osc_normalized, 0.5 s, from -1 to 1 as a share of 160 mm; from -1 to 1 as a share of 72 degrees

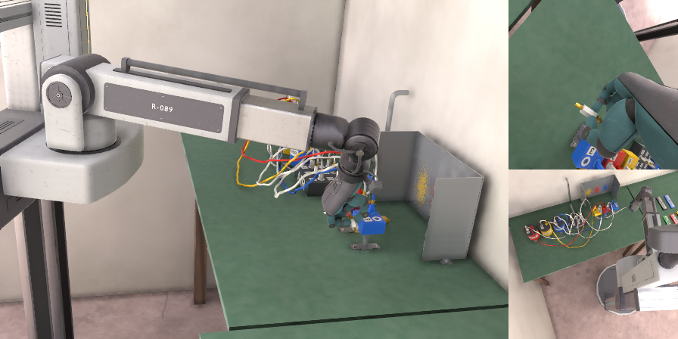R 664 26 931, 50 40 -77, -83 -2 -55, 0, tips 18 36 105, 20 56 103, 7 33 72, -7 29 65, -17 31 58. Base. Camera 575 -1147 1518, -11 92 -38, 99 14 5

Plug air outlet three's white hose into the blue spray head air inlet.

[0.071, 0.166, 0.315, 0.366, -0.110, -0.193, 0.99, 0.001, 0.006, -0.005, 0.000, 0.000, 0.000, 0.001, -0.001, -0.015, 0.000, -0.003, -0.006, -0.004, 0.000, -0.011, 0.000, 0.000, 0.000]
